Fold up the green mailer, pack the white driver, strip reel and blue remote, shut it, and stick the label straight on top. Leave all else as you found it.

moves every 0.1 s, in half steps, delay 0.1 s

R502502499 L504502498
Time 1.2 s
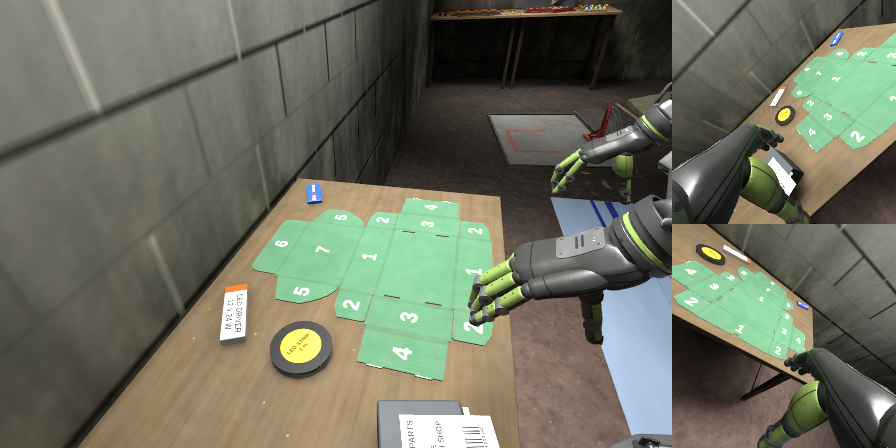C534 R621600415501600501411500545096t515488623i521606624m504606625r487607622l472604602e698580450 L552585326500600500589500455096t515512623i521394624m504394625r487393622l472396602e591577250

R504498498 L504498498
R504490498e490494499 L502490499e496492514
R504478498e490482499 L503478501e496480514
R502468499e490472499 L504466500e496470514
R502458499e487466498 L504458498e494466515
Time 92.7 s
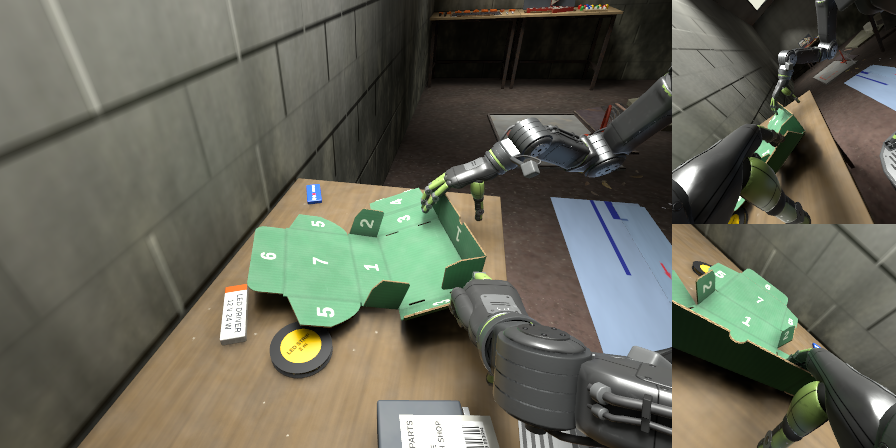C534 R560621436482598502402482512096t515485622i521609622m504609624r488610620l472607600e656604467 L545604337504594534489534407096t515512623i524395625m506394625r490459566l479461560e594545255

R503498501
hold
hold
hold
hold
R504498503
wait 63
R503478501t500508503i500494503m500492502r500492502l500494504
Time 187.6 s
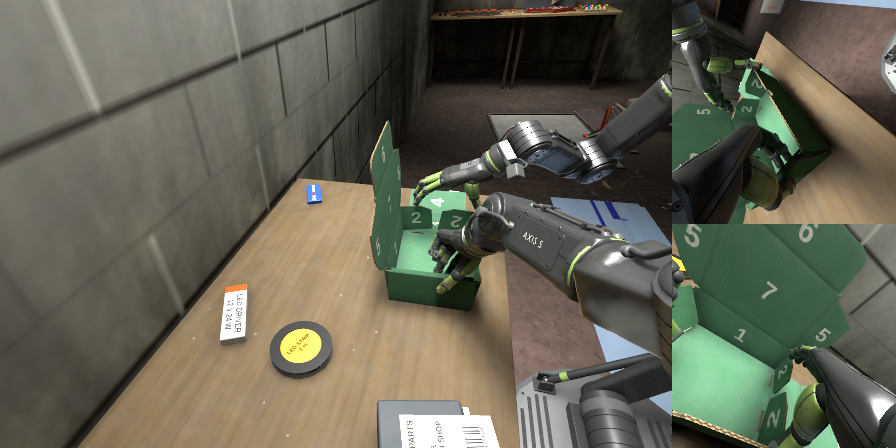C534 R557619435484599506407483533096t515473614i521619615m504620616r488621612l471618592e647605461 L543624382455589494479484404020t513471623i523435624m505438623r490457556l478459551e564551292

hold
Rt500501501 L500516491499500498500
L500508491506500494500
L501506490516504491500e510494476
L501504490523512492500t507460480m500518491
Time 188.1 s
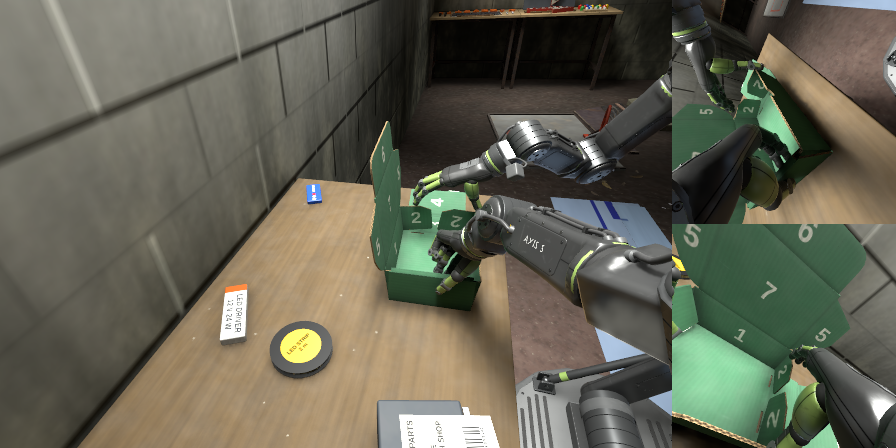C534 R557619435484599505407483533096t515473615i521619615m504620616r488621612l471618592e647605461 L543624382457590498479487403020t513470623i523435624m505437624r490457556l478459551e564551290

R500498500 L501504490526514493500
Rt501502500 L504506491526514493500t507463482i498521492m500519490e513500477
R498498501 L503508494523512492500e515516478
R496498502t502502500 L503508496523512492500
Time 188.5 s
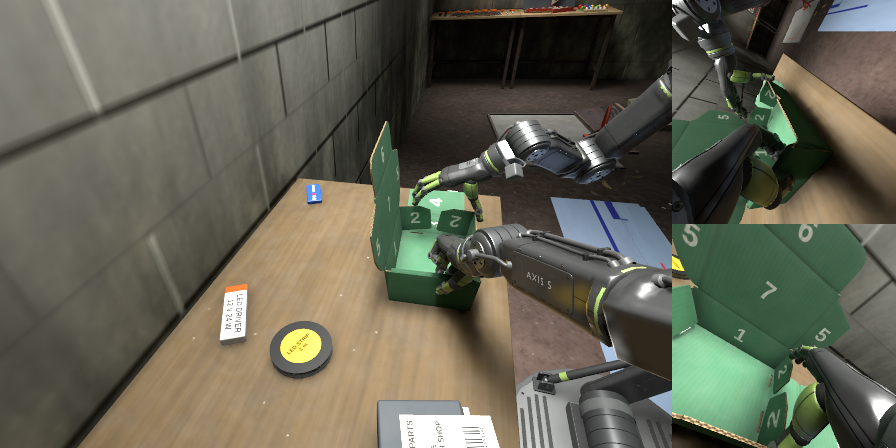C534 R557619435484599506407484533096t514473615i521619615m504620616r488621612l471618592e647605461 L543623381463591519470508405016t513467622i523435624m507437624r490457556l478459551e567549283

R496498502t502500500 L504510495523512492500
R496498500t502499500 L504512495526514493500t505467483i496522491m496520489
R494498501t502499500 L504514495529518491500
R494498501t502499500 L504512495526514493500t506469485i496524490
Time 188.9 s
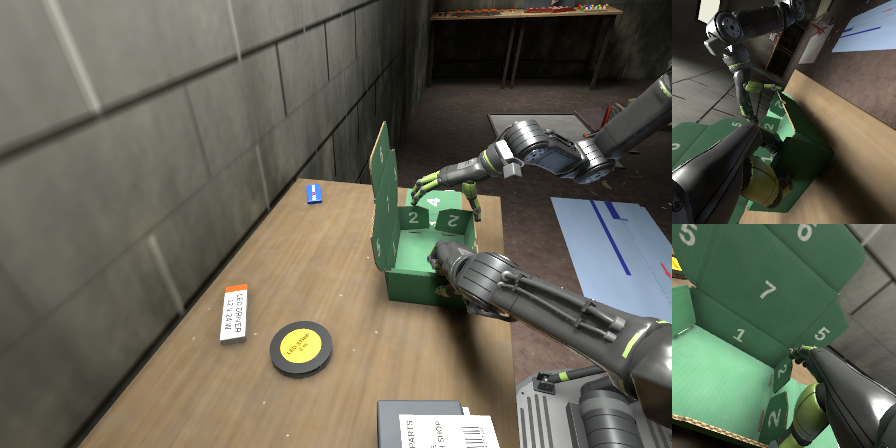C534 R556619435484599506407483533096t515475615i521619615m504620616r488621612l471618592e646605461 L542623381470587538464527411014t514464621i524434625m508437624r490457556l478459551e574560278

R493498504 L502510499518508495500
L503508501510506497500t507472487i499526489
hold
hold
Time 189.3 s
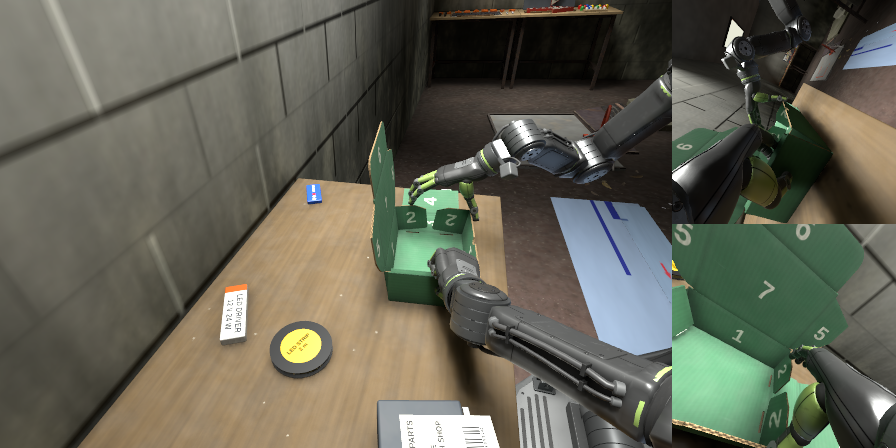C534 R554619435484599505407484533096t515473615i521619615m504620616r488621612l471618592e645605461 L542624380476582552459540418013t512463620i521433625m501437624r490457556l478459551e579569277

hold
hold
R504502500500490500500t501496498i500504498m500503498r500503498l500502498 Lt504472488
R506506503499478498500
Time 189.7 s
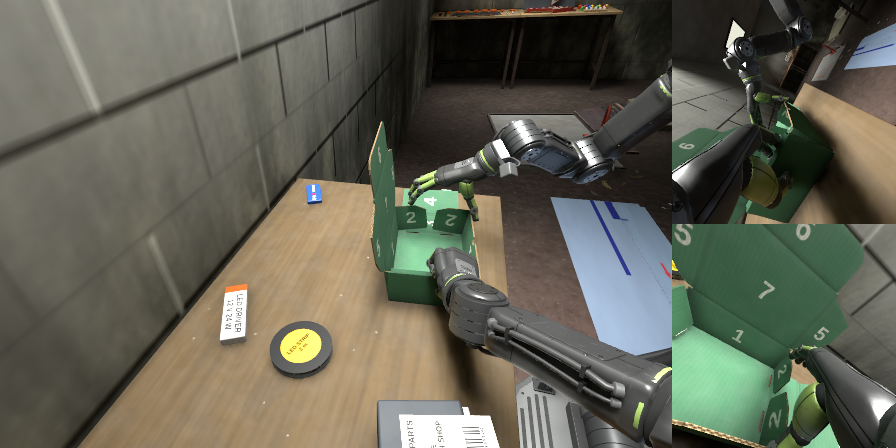C534 R554619435484599505407484532096t515473615i521619615m504620616r488621612l471618592e645605461 L542623381475582552460540418013t514463620i525433625m501438624r490457556l478459551e579569277

R505504504499476498500t500496497m500503498
R500502504500478500500l500501499 Lt504473488m504521488
R497502504500480500500t499500500
R497502506501484497500t499502501
